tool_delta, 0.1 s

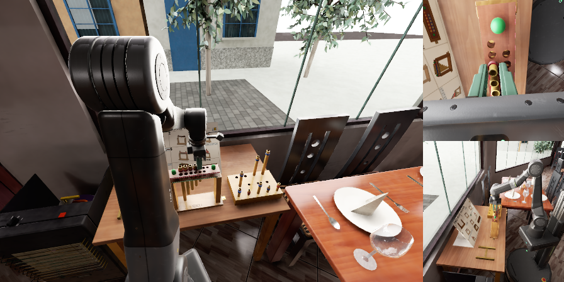R -54 512 532, -1 100 0, 17 0 -99, 18. Base. Camera 766, 0 59 81, 100 0 0

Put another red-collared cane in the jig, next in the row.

R500500496 B500500500
